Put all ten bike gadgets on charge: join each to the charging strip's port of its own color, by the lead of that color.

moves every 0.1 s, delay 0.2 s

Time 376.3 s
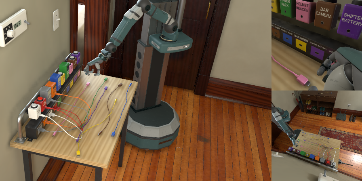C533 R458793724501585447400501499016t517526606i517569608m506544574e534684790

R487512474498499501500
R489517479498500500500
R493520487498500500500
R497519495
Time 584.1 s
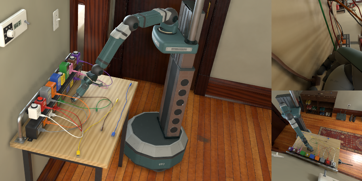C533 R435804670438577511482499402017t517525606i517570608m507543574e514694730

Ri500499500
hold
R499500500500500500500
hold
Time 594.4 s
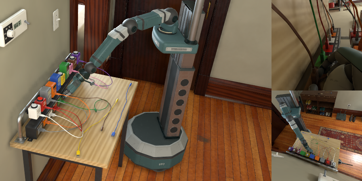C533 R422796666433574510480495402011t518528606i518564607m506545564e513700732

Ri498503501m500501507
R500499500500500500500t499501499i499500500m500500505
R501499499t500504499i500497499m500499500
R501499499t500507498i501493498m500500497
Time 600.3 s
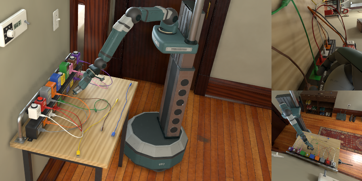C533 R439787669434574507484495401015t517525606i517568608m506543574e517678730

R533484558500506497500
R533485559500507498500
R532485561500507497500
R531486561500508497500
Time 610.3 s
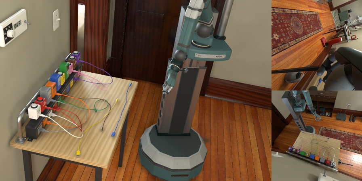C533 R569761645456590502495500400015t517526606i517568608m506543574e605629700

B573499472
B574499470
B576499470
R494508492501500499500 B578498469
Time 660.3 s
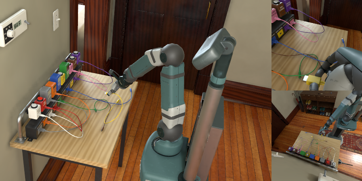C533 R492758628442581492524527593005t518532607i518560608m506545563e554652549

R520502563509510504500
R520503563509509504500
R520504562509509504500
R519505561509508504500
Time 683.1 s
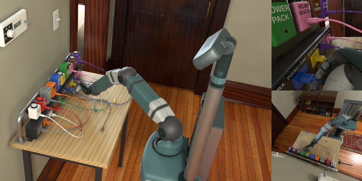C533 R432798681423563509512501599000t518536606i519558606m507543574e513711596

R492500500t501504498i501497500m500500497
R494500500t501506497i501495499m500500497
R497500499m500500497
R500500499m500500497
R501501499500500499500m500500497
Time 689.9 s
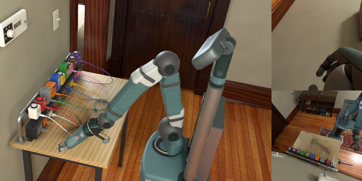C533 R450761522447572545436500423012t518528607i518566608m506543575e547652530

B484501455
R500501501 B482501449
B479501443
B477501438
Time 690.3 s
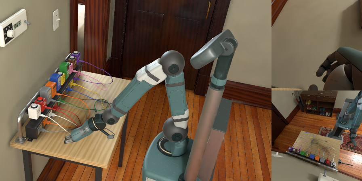C533 R456761536452572550428500431012t518528607i518566608m506543575e553652532

B475502431
B474502426
B472502423
B471502420
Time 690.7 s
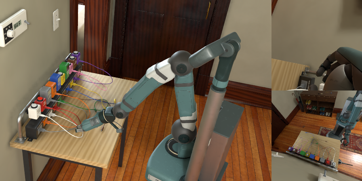C533 R468761555462572558416500446012t518528607i518566608m506543575e562652534

R501501500 B470502417
B469503414
B469503413
B468503412
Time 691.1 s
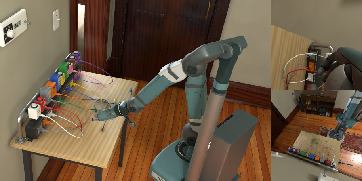C533 R489761576477572565406500466012t518528607i518566608m506543575e575652533

B468503413
B468503413
B469503414
B470503416
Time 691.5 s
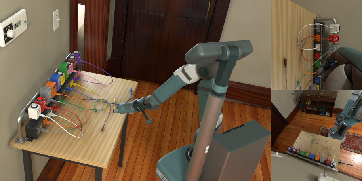C533 R516761593494572569400500492012t518528607i518566608m506543575e589652530

B471503419
B472503422
B473502427
B474502431
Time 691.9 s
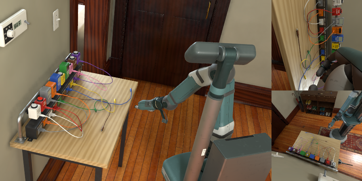C533 R542761602509572569401500513012t518528607i518566608m506543575e600652523

B476502435
B479502439
B481502446
B483502453
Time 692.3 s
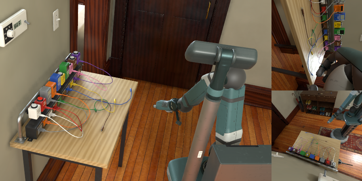C533 R570761604525572565406500535012t518528607i518566608m506543575e609652515

R500501500 B485502459
B488501467
R499502501 B491501474
B494501481
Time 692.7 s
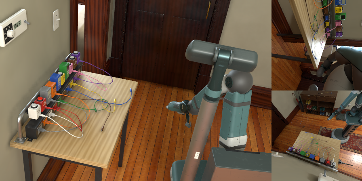C533 R587761603533572561412500547012t518528607i518566608m506543575e614652509

B497501487
R500501500500500500500
B505501500
B512501504
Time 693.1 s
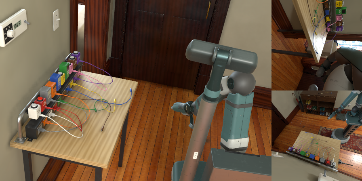C533 R592761602535572560414500551012t518528607i518566608m506543575e615652507

B520501507
B526501507
B533501510
B539501512
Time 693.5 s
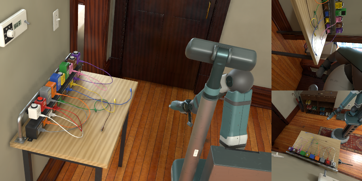C533 R588761606533572561412500548012t518528607i518566608m506543575e615652511

B545501516
B551501519
B556501522
R499501500 B561501524
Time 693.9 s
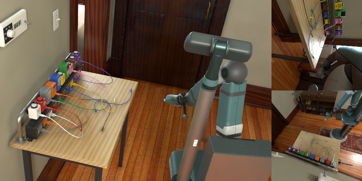C533 R581761621530572563410500543012t518528607i518566608m506543575e614652526

B565501528
B568501531
B571501533
B574501535
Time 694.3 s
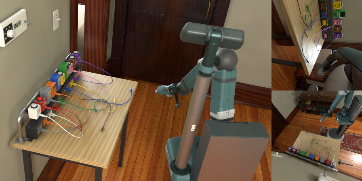C533 R570761643524572565406500535012t518528607i518566608m506543575e610652550

B575502537
B576502539
B577502539
B577502539
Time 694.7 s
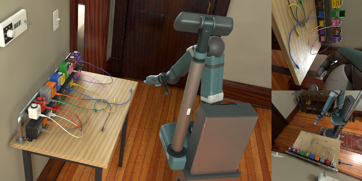C533 R553761667517572567403500525012t518528607i518566608m506543575e603652579

B575502539
B573502538
B572502538
B568502536
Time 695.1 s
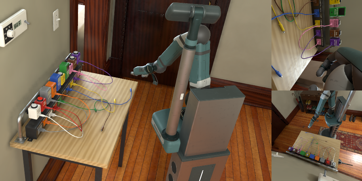C533 R533761690510572569401500514012t518528607i518566608m506543575e593652608

B564502534
B560502532
B556501529
B551501525
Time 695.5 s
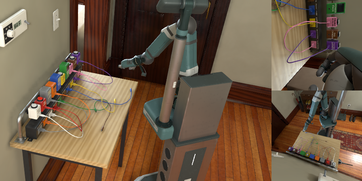C533 R513761708503572569400500504012t518528607i518566608m506543575e580652633

B545501523
B538501522
B531501518
B524500513
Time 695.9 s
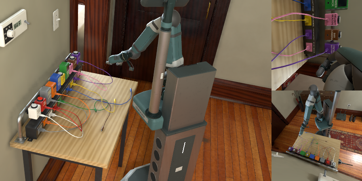C533 R492763720499572569400502497012t518528607i518566608m506543575e571651650

R511499507 B519500509
B512500505
R488502492
hold
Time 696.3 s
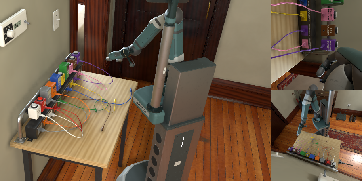C533 R492761728495573569400499493012t518528607i518566608m506543575e567651657

hold
hold
hold
hold
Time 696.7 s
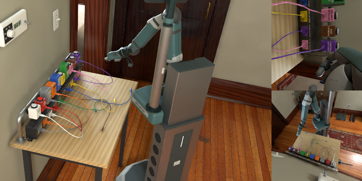C533 R491761727495572569400500493012t518528607i518566608m506543575e566651658

hold
hold
hold
hold
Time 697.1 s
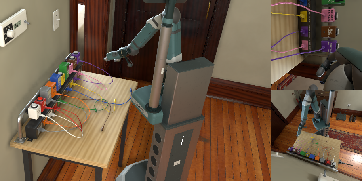C533 R490761727495572569400500493012t518528607i518566608m506543575e566651658

hold
R498499495
R498496495e490498508
R498491496e490492509
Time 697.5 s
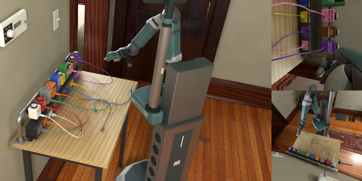C533 R490761727495572569400500493012t518528607i518566608m506543575e566651658

R498485496e489486509
R498481495e490482509
R498476495e491479507
R498473495e494479506
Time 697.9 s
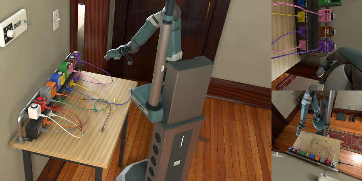C533 R490756727495572569400500493012t518528607i518566608m506543575e566647658

R498474496e494480506
R498477495e491481507
R498479495e490481509
R497479495e490481509
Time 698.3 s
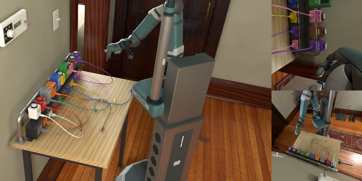C533 R490746727495572569400500493012t518528607i518566608m506543575e567638657

R498478495e490481508
R498479495e490481509
R498478495e490480509
R498479496e489480510
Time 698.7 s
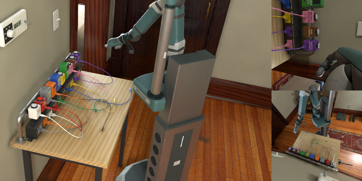C533 R490737727495572569400500493012t518528607i518566608m506543575e567629657

R498478495e489480509
R498478495e490480509
R497478495e489480509
R497479495e489480510
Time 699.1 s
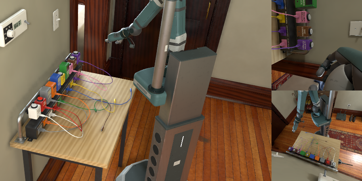C533 R490729727495572569400500493012t518528607i518566608m506543575e567620657

R498479495e489481509
R498479495e490481509
R498479495e489481509
R498479495e489481509
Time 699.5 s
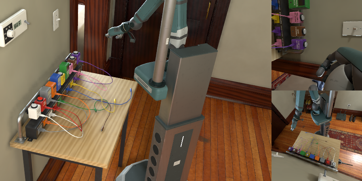C533 R490719727495572569400500493012t518528607i518566608m506543575e567611657

R498479495e489481509
R497478495e489481509
R497479495e488481510
R498480495e488481511
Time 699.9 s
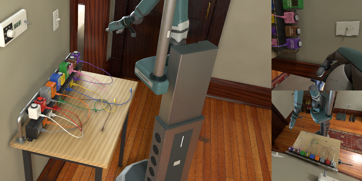C533 R490710727495572569400500493012t518528607i518566608m506543575e567602657

R498483494e486481512
R498487494e485484513
R497492494e486491512
R497497495
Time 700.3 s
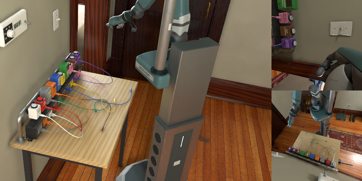C533 R490702727495572569400500493012t518528607i518566608m506543575e567593657

hold
hold
hold
hold
R496504491499500500500
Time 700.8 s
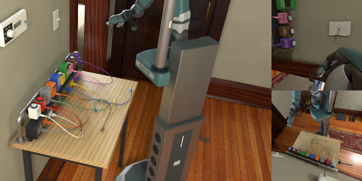C533 R490701727495572569400500493012t518528607i518566608m506543575e566590658

R494511486498500500500
R489522478496499501500
R484532470494498501500
R480542463492497501500
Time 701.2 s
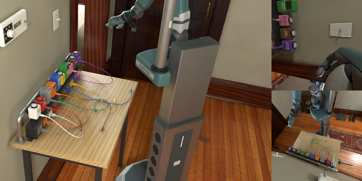C533 R489704725494574567400500492012t518528607i518566608m506543575e565591659

R478547458491497501500
R480548454491497501500
R483548451491497501500
R488548448491497500500
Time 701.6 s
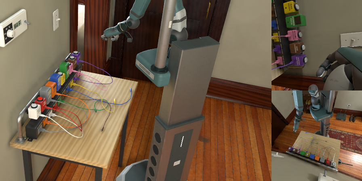C533 R483721712491581558401497488012t518528607i518566608m506543575e551595665

R492547447491497500500
R494546446491497499500
R494546446492497499500
R493546446492496499500
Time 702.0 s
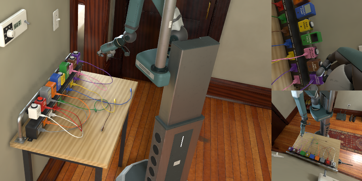C533 R480741695489588547401496484012t518528607i518566608m506543575e531605669

R493547447492496498500
R493547446492497498500
R494546446492497497500
R495545446493497497500
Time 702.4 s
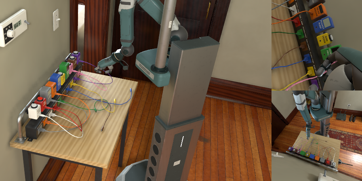C533 R479760677489593535402497479012t518528607i518566608m506543575e513620666

R496544446493496497500
R497541448494497497500
R498536453495497497500
R499527462496498498500
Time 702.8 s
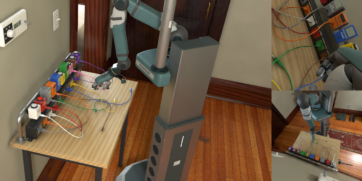C533 R478779660492597525403499474012t518528607i518566608m506543575e500637657

R500517471
R501508480499500500500
R501502485
hold
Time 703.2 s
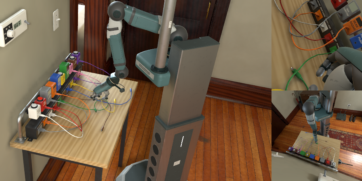C533 R478789650494598520404500472012t518528607i518566608m506543575e495648649

hold
R497506488
R492512487500501500500
R488521486499502499500
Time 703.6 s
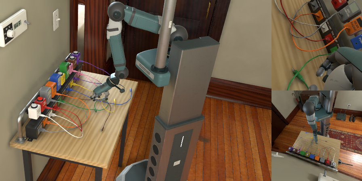C533 R478789650494598519404500472012t518528607i518566608m506543575e495649648

R486526486499503499500
R490527487499502500500
R495524488
R500518488
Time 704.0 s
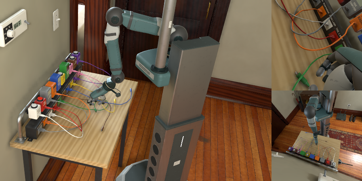C533 R472797648496598517404500474012t518528607i518566608m506543575e494656648

R501512487
R502507486501500500500
R502505485501499500500
hold
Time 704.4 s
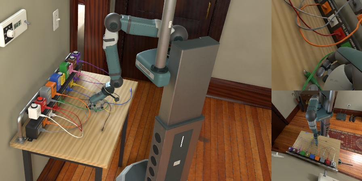C533 R472804648496599517403500474012t518528607i518566608m506543575e492663647

hold
hold
Rt500505500i500495500
hold
Ri501495500
